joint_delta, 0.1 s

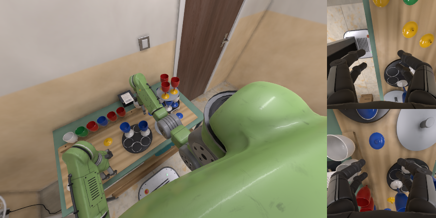R joints 0 6 54 48 127 139 -46, 562 -198 959, -1 0 -100, -99 12 1, 73, tips 18 -44 147, 18 44 147, -18 44 147, -18 -44 147. L joints -12 -57 79 90 122 145 -53, 331 144 969, 1 -1 -100, 99 -12 1, 73, tips 18 44 147, 18 -44 146, -18 -45 147, -18 44 146. Torso joints 787. Base. Camera 92 -41 1623, 47 -33 -82, -57 -82 0

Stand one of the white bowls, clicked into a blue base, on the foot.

R496661374428554422558500i500500500m500500500r500500500 L558425469584523466467501i500500500m500500500r500500500 B500500500
